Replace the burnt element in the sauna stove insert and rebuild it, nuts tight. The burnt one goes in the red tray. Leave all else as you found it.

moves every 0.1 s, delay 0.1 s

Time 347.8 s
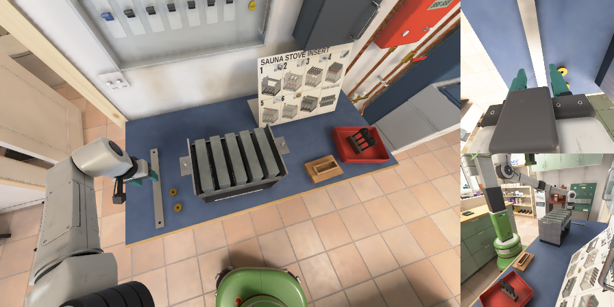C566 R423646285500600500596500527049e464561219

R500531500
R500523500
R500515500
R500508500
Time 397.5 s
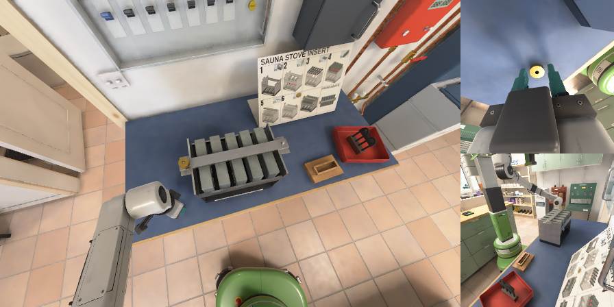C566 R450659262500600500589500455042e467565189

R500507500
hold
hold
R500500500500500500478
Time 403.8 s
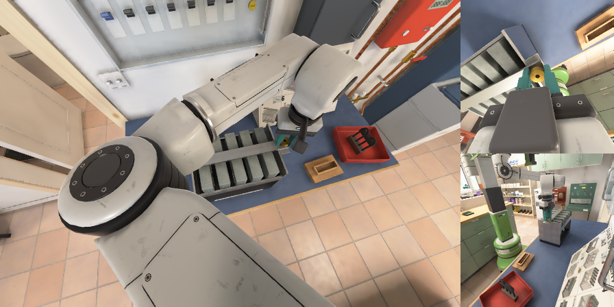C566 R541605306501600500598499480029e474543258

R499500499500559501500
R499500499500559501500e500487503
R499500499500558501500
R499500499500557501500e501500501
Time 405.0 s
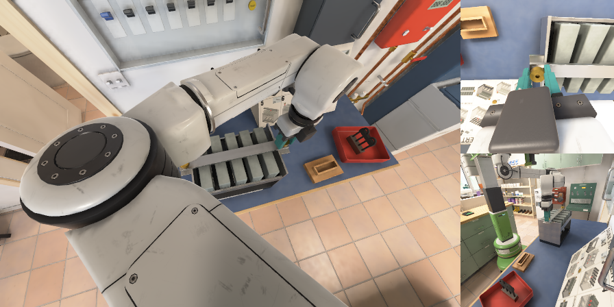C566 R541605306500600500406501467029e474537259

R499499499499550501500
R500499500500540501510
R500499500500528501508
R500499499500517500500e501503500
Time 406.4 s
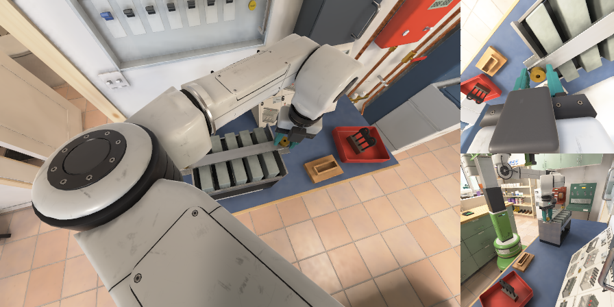C566 R541605306500600500401500513037e474538259

R500499500501442500500
R500500500500441501500e501511498
R500500500500441500500
R500500500501441500500
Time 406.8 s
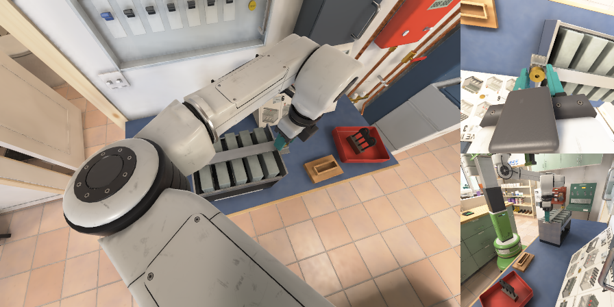C566 R541605306500600500426500433037e474544258

R500500499500441500500
R500499500500441500500e503513498
R500499500500441500500
R500500500501441500500
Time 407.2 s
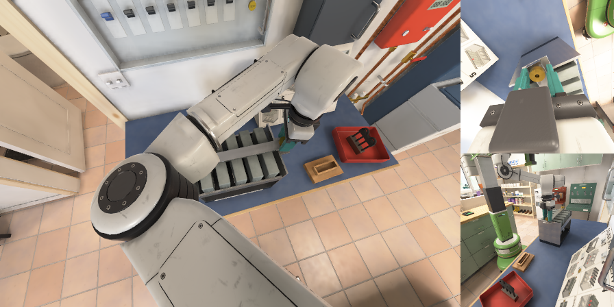C566 R541605306500600500504500400037e475551256

R500500500501440500500e505516497
R500500500500440500500
R500499500500441500500
R500500500500441500500
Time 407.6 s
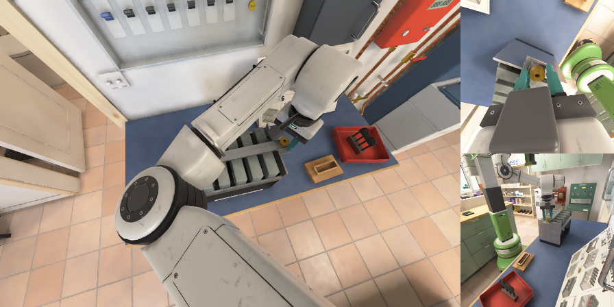C566 R541605306500600500580500441037e477558255

R500500499500441500500e508518497
R500500499500441500500
R500499500500441500500
R501500500500441500500e512520497
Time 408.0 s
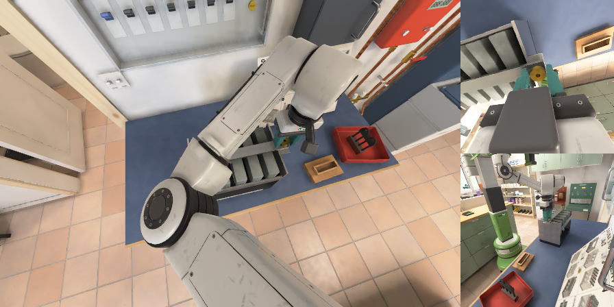C566 R541605306500600500597500524037e481566253

R500500500501441500500
R500500500501441500500e512519496
R500500500500441500500e508512499
R500499500500443500500e502502501
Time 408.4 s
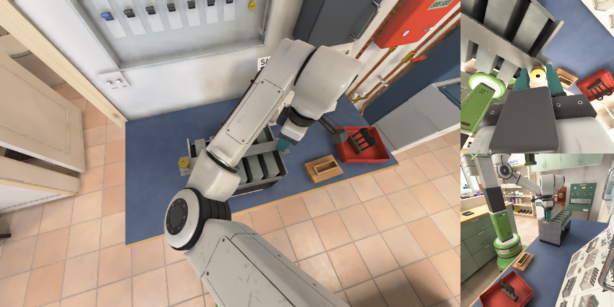C566 R541605306500600500543500590037e486575251

R500499499500451500500e495492502
R501500500500461500484e490485503
R500500500500474500500e490484503
R500500500500484500500e492486502
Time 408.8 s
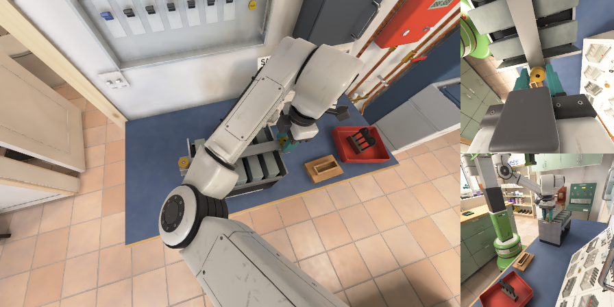C566 R541605306500600500477500597037e485573252

R500499500500492500500
hold
hold
hold
hold
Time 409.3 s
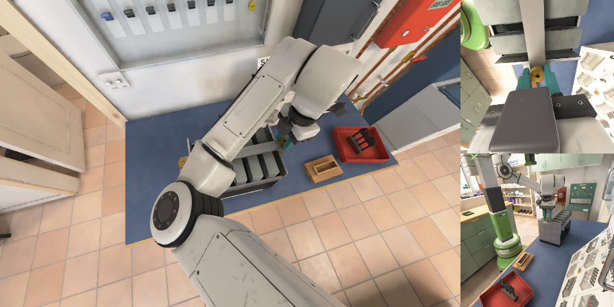C566 R541605306500600500468500595029e483570253

hold
hold
R500499499
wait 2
R500498499500516500500e487474505
R500498499500533500500e477448510
R500499499500546500500e481449510
R500499499500554501500
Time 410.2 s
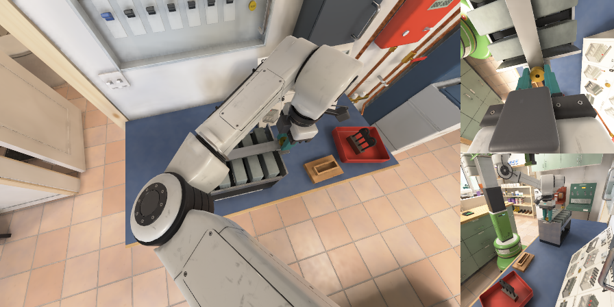C566 R541605306500600500490500600029e478560255

R500499499500557501500e495478505
R500499499499558500500
R500499499499559500500
R500499499499559501500e498483505
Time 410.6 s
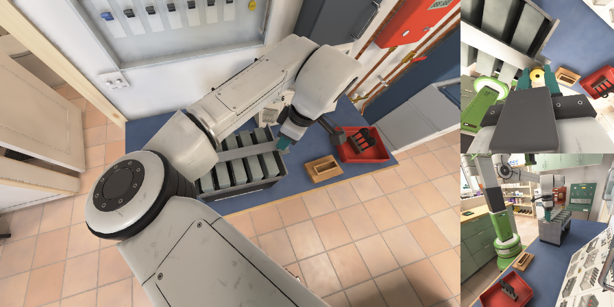C566 R541605306500600500566499575029e475549257

R500499499499558501500
R500499499499557501500
R500499499500557501500
R500499499500556501500
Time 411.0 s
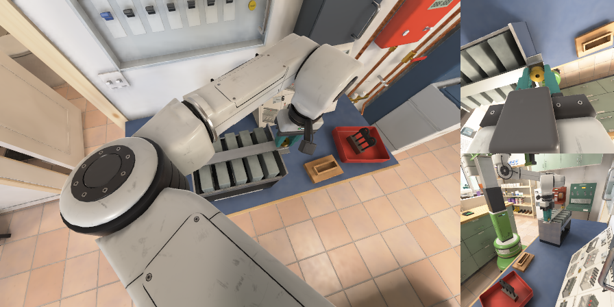C566 R541605306500600500600500498029e474543258

R500499499499556501500
R500499499499558501500
R500499499500558501500
R500499499500558501500e498486502
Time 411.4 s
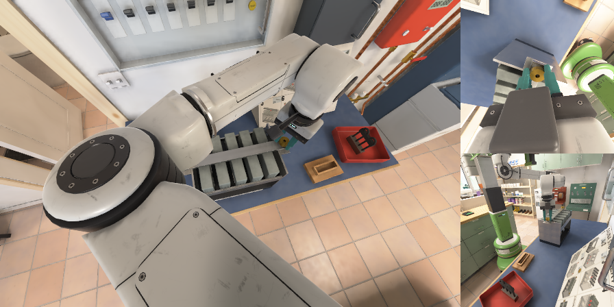C566 R541605306500600500565500424029e474540259

R500499499500558501500e500492502
R499499499500558501500e500503499
R499499499499558500500
R500499499499558500500
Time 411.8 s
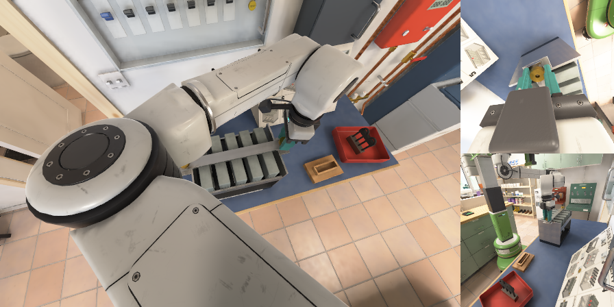C566 R541605306500600500484500401029e474538259

R500499499500558501500e500497501
R500499499500559501500e500505499
R500499499499559500500
R500499499499557500500
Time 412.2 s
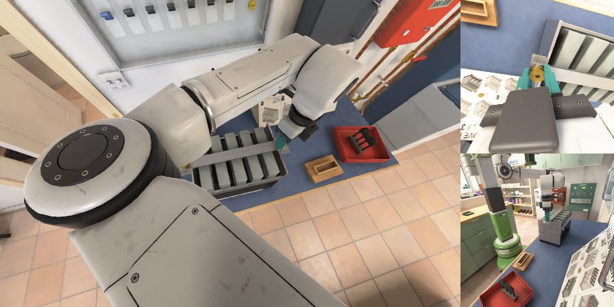C566 R541605306500600501414500449029e474538259

R499499499499549501500
R500499499499539501510
R500499499500527501508e500501500
R500499499500517500500
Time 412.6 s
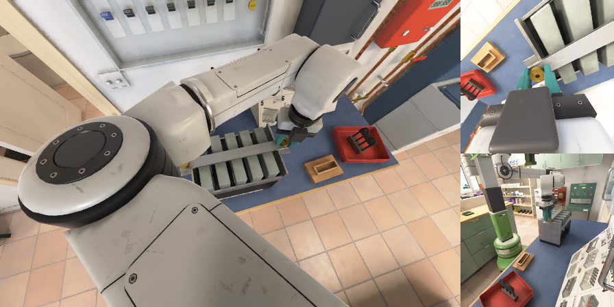C566 R541605306500600500402500519029e474536260

R500499499500508500500
hold
hold
hold
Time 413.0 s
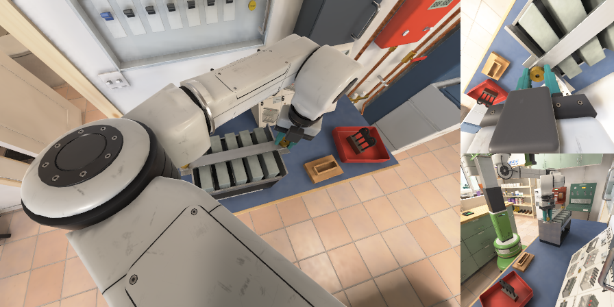C566 R541605306500600501406500534029e474537259

hold
hold
R500499500
hold
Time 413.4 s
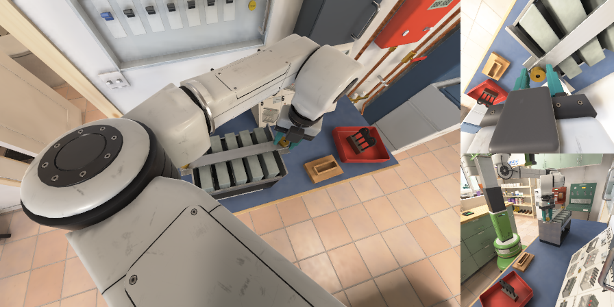C566 R541605306500600500406500534037e474537259

hold
R500500500500484500500
R500500500500467500500
R500500500500454500500
R500499500500446500500e501508499
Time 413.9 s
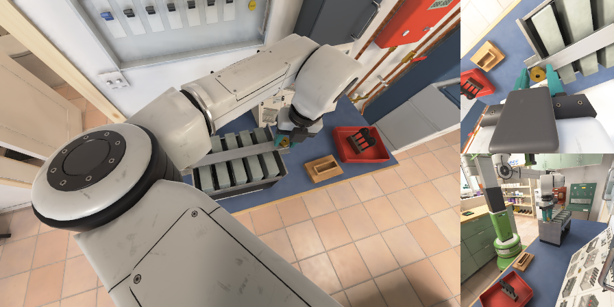C566 R541605306500600500400500502037e474538259

R500499500500441500500
R500500500500440500500
R500500500500441500500
R500500500501441500500
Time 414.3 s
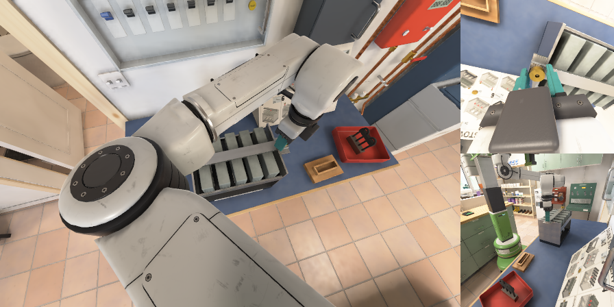C566 R541605306500600500434500425037e474543258

R500500499501441500500e502512497
R500500500500441500500
R500500500500441500500
R500500500500441500500
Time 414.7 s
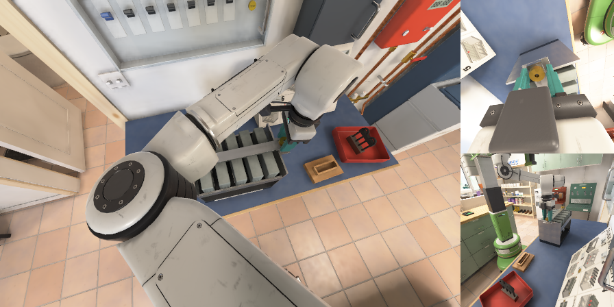C566 R541605306500600500515500401037e475550256

R500499500500441500500e505515498
R500499500500441500500
R500500500500441500500
R500500499500440500500e507518497
